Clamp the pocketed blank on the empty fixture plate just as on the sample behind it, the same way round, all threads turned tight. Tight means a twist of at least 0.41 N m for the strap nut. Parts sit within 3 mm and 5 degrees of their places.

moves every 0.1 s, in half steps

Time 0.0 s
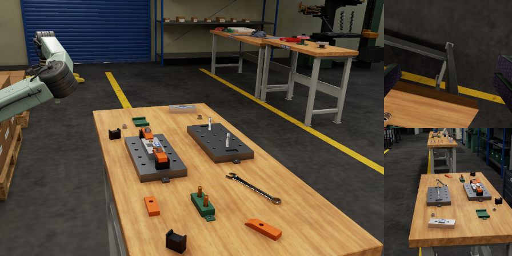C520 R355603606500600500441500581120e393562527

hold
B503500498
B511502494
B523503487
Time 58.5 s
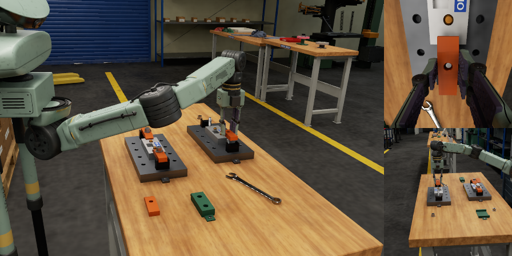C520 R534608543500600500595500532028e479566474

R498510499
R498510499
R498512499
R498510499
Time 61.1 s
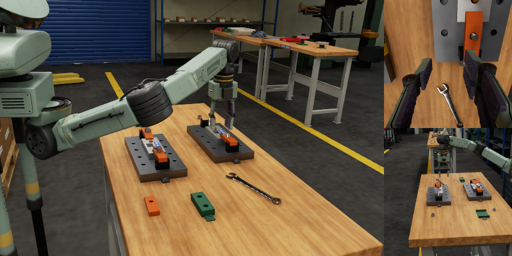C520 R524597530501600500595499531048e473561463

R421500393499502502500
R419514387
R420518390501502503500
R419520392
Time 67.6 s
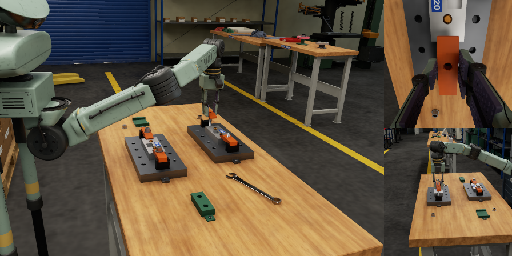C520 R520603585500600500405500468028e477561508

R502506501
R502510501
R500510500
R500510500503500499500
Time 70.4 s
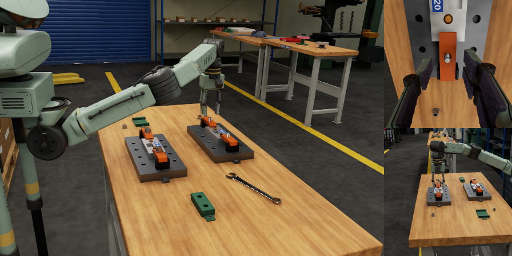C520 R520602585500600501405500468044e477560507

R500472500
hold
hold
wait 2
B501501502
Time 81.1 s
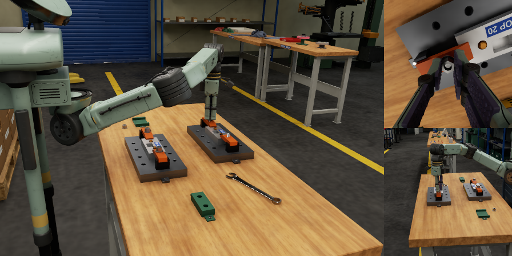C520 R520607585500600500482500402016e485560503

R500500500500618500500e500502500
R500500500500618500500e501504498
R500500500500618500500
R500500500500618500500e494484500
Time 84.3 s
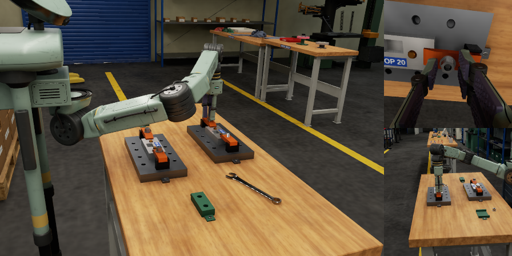C520 R520607585500600500459500591030e490571504

R500500500500472500500
R500500500500536500500
R500500500500588500500
R500500500500614500500
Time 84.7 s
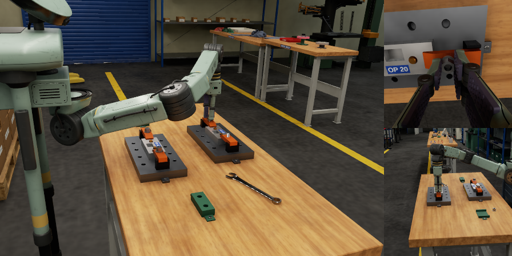C520 R520608585500600500474500597017e489571504

R500500500500620500500
R500500500500618500500
R500500500500620500500
R500500500500620500500
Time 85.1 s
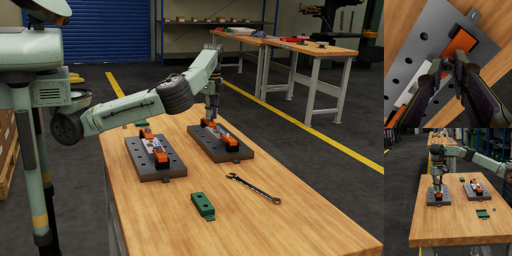C520 R520608585500600500566500575016e488566503

R500500500500618500500e487466501
R500500500500616500500
R500500500500618500500e497492501
R500500500500618500500
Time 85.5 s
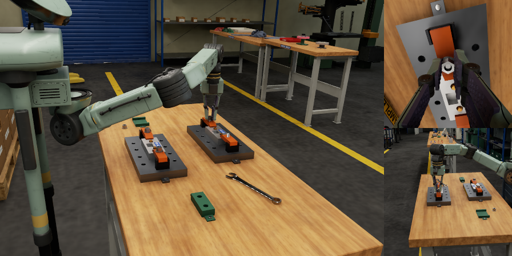C520 R520608585500600500600500499016e486561503

R500500500500620500500e504506501
R500500500500618500500
R500500500500618500500e497496501
R500500500500622500500e502504501
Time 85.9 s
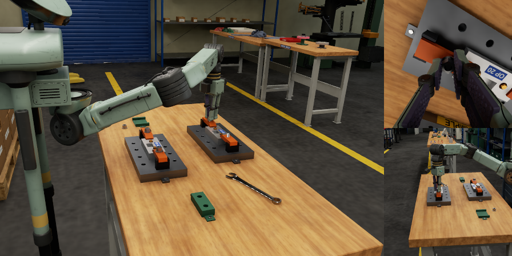C520 R520608585500600500565500424016e485560503

R500500500500620500500
R500500500500618500500e502504501
R500500500500616500500
R500500500500620500500e503508499
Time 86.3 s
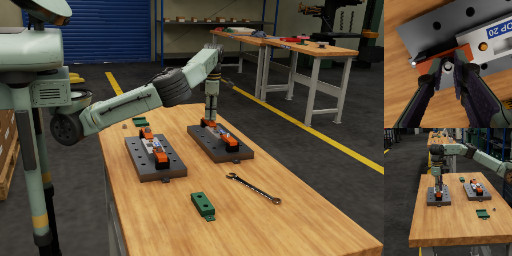C520 R520608585500600500484500401016e485560503

R500500500500622500500e503504499
R500500500500620500500e503504499
R500500500500620500500e500502500
R500500500500620500500
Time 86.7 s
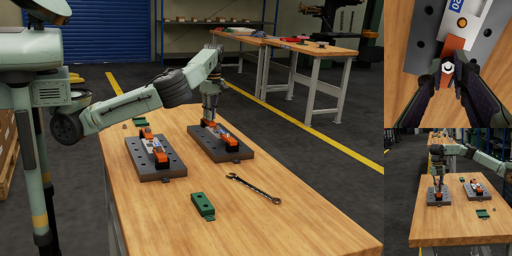C520 R520608585500600500421500439016e486561503

R499500502500614500500
R499500502500576500500
R500500500500536500500
R500500500500512500500
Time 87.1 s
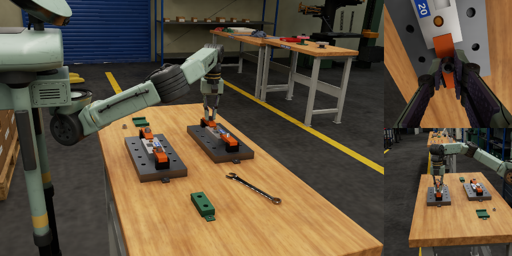C520 R520608585500600500400500493016e484557503

hold
hold
R499500502500452500515
R499500502500404500500
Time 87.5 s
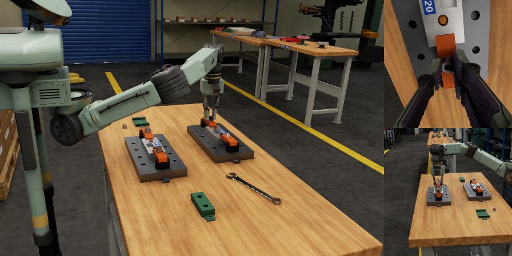C520 R520608585500600500404500471019e484558503

R499500502500382500500e518536498
R502500501500382500500
R502500501500384500500
R500500500500382500500
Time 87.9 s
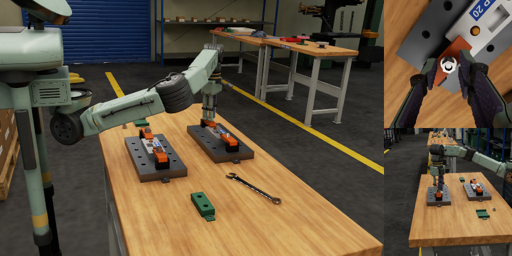C520 R520608585500600500459500409031e487565503

R500500500500380500500
R500502500500380500500
R500500500500384500500
R500500500498382499500e503510503
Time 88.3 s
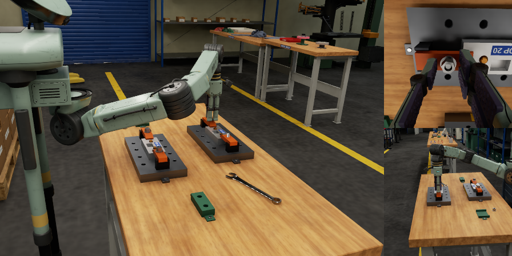C520 R520608585500600500533500406031e489570503

R500500500500380500500e499498502
R498500499500382500500
R500500500500382500500e502504501
R499500502500380500500e499496502
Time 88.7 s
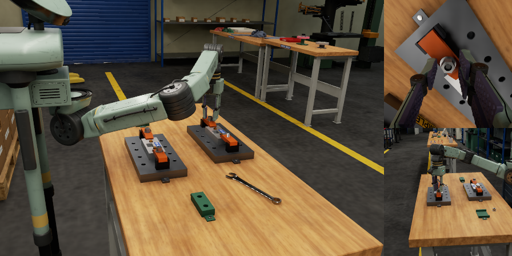C520 R520608585500600500597500475031e489570504

R500500500500382500500
R498500499500382500500e502506501
R498500499500380500500e498494499
R500500500500382500500
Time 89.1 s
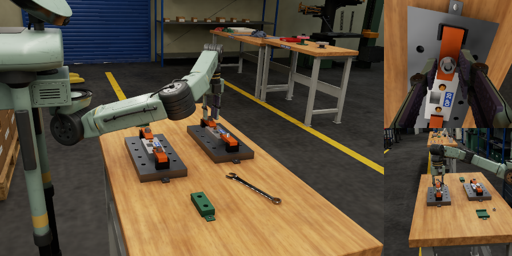C520 R520608585500600500582500557031e489570504

R501500498500380500500e502504501
R500502500500382500500e498494499
R500500500498380499500
R500498500500380500500
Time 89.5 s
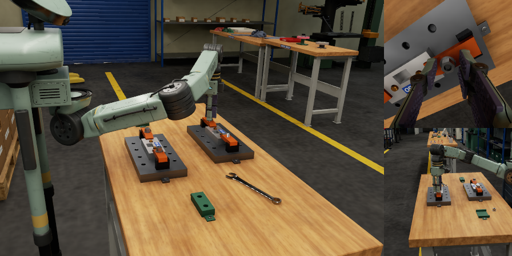C520 R520608585500600500511500599031e489570504

R500500500500380500500e498494499
R501502498500386500469
R501498498500424500500
R500500500500472500500
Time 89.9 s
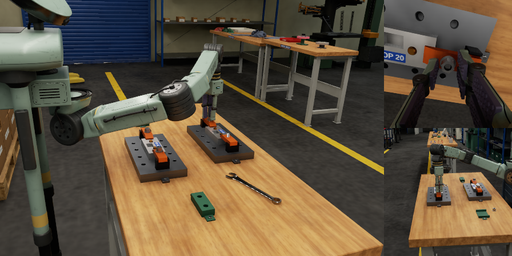C520 R520608585500600500447500585023e490571503

R500502500500536500500
R500500500500588500500
R500500500500614500500
R500500500500620500500e488468498
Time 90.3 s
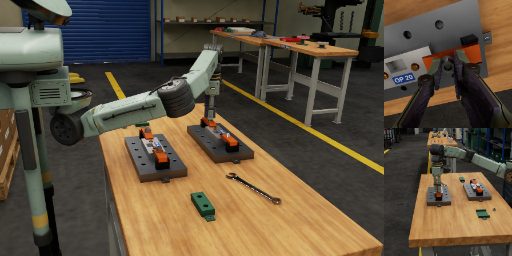C520 R520608585500600500507500600017e489568503

R500500500500618500500
R499500502500618500500
R499500502500618500500
R500500500500618500500e493484502
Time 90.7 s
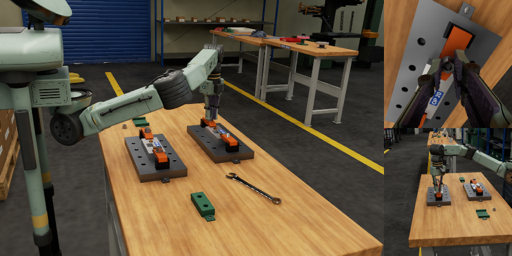C520 R520608585500600500580500560016e486562503

R500500500500620500500e497494501
R500500500500620500500e500498500
R500500500500620500500e502502501
R500500500500620500500
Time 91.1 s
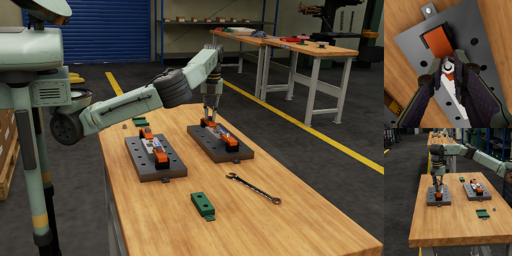C520 R520608585500600500598500479016e486561503

R500500500500620500500e500500500
R500500500500622500500e502502501
R500500500500618500500e502504501
R500500500500618500500e500502500
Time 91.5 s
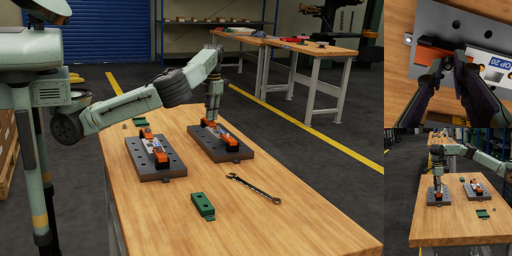C520 R520608585500600500547500412016e486561503

R500500500500620500500e497496501
R500500500500620500500e502504501
R500500500500620500500
R500500500500620500500e503504499
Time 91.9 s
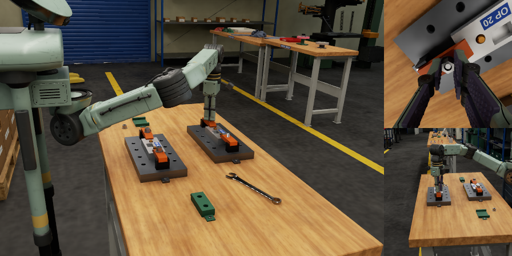C520 R520608585500600500463500407016e485561503

R500500500500620500500e501502498
R500500500500618500500e498496499
R500500500500620500500e500500500
R500500500500614500500
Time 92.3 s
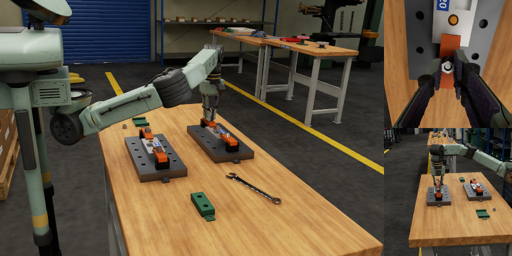C520 R520608585500600500405500468016e486561503

R500500500500578500500
R500500500500528500515
R500500500500466500500
R500500500500412500500
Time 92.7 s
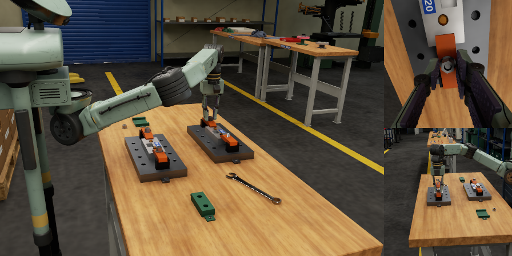C520 R520608585500600500404500471028e485560503

R502500501500386500500e515534501
R500500500500380500500
R500500500500378500500
R499500502500382500500
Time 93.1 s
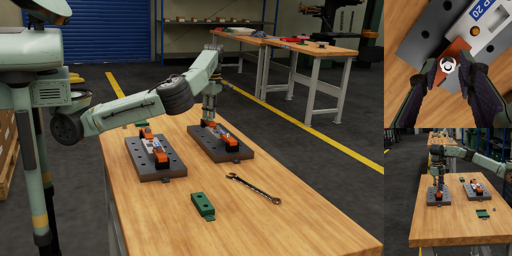C520 R520608585500600500460500408031e488566503

R499500502500380500500
R502500501501382498500
R500500500500382500500
R500500500500380500500e500500500
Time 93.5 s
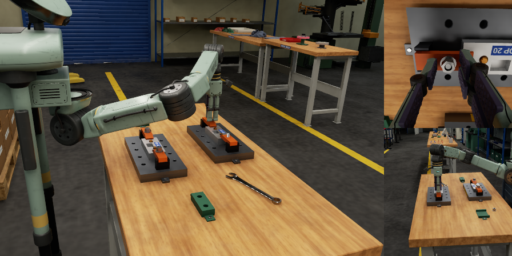C520 R520608585500600500544500410031e490571504

R500502500500380500500
R498500499500382500500e502504501
R499500502500382500500e498494499
R500500500500382500500
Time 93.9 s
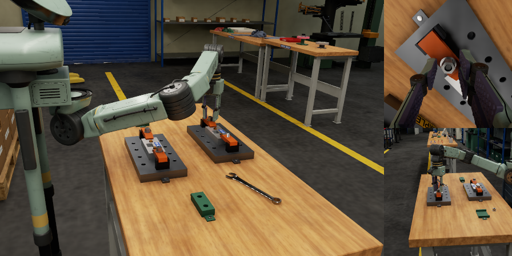C520 R520608585500600500597500475031e489570504

R498500499500380500500
R500500500500382500500e498496499
R500500500500384500500
R501498498500382500500
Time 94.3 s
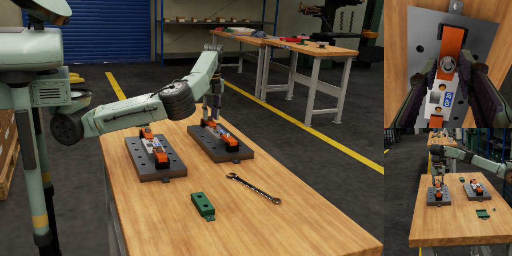C520 R520608585500600500582500557031e489570504

R500500500500380500500e497494497
R500502500500382500500
R498498499501382498500
R500500500500380500500e498496499
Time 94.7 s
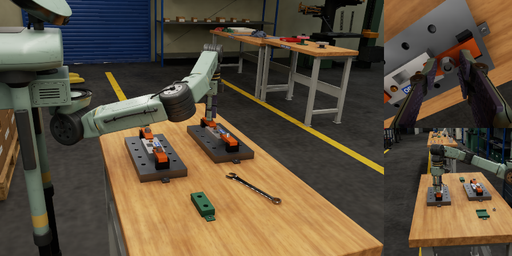C520 R520608585500600500510500600031e490572504

R503502499498380499500e496490499
R501498498500390500469
R500500500500422500500
R500502500500462500500
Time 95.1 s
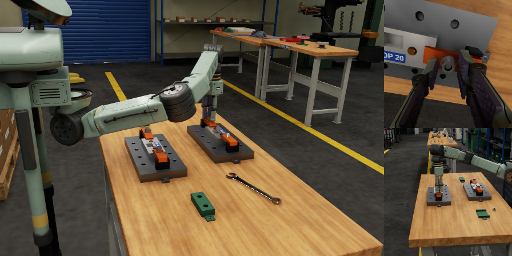C520 R520608585500600500449500586028e490572504

R500500500500488500500
hold
hold
hold
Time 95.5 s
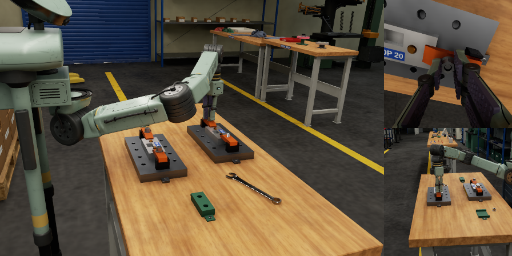C520 R520608585500600500444500583017e490572504

hold
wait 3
R501498498
hold
hold
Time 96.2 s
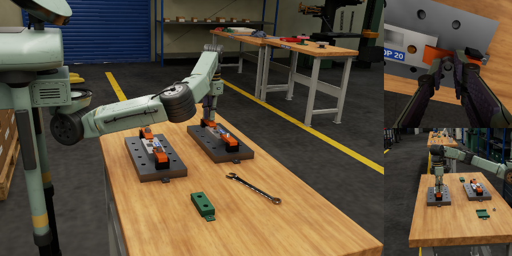C520 R520608585500600500444500583016e490572503

R500498500500548500500
R500498500500596500500
R500498500500616500500
R500498500500620500500
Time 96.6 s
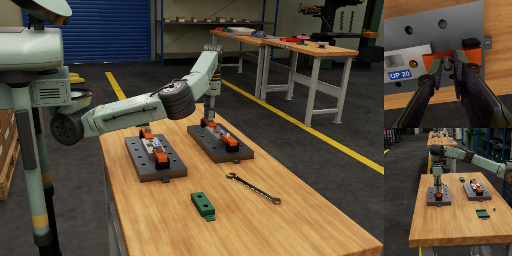C520 R520608585500600500495500600016e489569503

R500498500500620500500
R501498498500620500500
R500498500500620500500e485464499
R500498500500618500500
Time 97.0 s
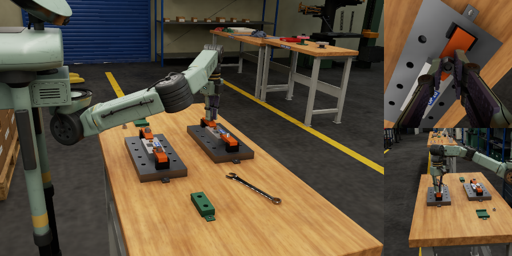C520 R520608585500600500573500568016e487563503

R500498500500620500500e493484502
R501498498500620500500e499498502
R501498498500618500500e500500500
R501498498500618500500e502502501
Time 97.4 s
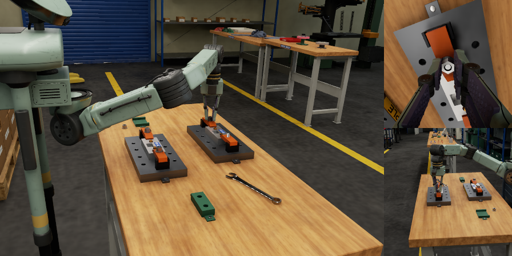C520 R520608585500600500599500488016e486561503

R500498500500618500500
R500498500500618500500e499498502
R501498498500620500500e500500500
R501498498500618500500e502504501
